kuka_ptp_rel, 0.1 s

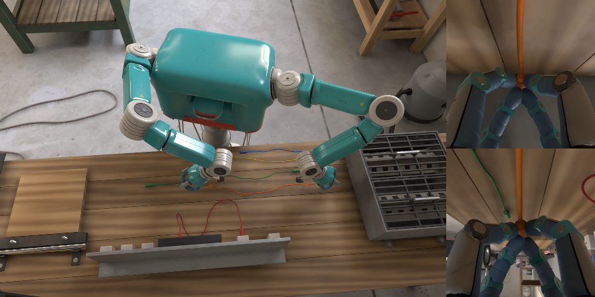R joints 110 6 -100 82 -78 101 -57, 386 -28 942, 16 -61 -78, 82 -35 44, 8, tips 0 -12 121, 15 0 122, 0 9 119, -3 0 117. L joints 88 96 -120 139 -118 93 -55, 233 519 892, -16 62 -77, -53 -71 -47, 4, tips 0 13 121, 14 0 122, 0 -4 117, -6 0 117. Torso joints 429. Base. Camera 791 195 2015, -47 -9 -88, -22 98 1

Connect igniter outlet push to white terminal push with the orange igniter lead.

R: PTP_REL {A1 0.03, A2 0.25, A3 -0.07, A4 0.25, A5 -0.30, A6 -0.14, A7 -0.47}
R: GRIP(0.0)
L: PTP_REL {A1 0.08, A2 -0.61, A3 0.21, A4 0.13, A5 0.32, A6 0.24, A7 0.39}
L: GRIP(0.0)
